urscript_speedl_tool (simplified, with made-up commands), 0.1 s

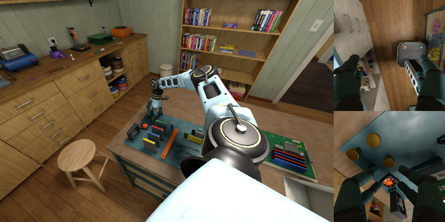R -84 587 568, -18 97 -13, 58 0 -82, 34, tips 19 -25 131, 19 25 131, -19 25 131, -19 -25 131. L -408 430 -232, 0 100 0, 58 0 82, 112, tips 19 66 131, 19 -66 131, -19 -66 131, -19 66 131. Base. Head -55 44. Camera 661, 0 70 72, 100 0 0

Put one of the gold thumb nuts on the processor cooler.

right: speedl(in_tool([0.018, -0.002, 0.072, 0.00, 0.00, 0.00]), a=5)
right: rq_move(178)
right: set_thumb([0.000, 0.000, 0.000])
right: set_index([0.000, 0.000, 0.000])
right: set_middle([0.000, 0.000, 0.000])
right: set_ring([0.000, 0.000, 0.000])
left: speedl(in_tool([0.000, 0.000, 0.000, 0.00, 0.00, 0.00]), a=5)
left: rq_move(0)
left: set_thumb([0.000, 0.000, 0.000])
left: set_index([0.000, 0.000, 0.000])
left: set_middle([0.000, 0.000, 0.000])
left: set_ring([0.000, 0.000, 0.000])
set_base([0.000, 0.000, 0.00])
set_head([0.00, 0.00])
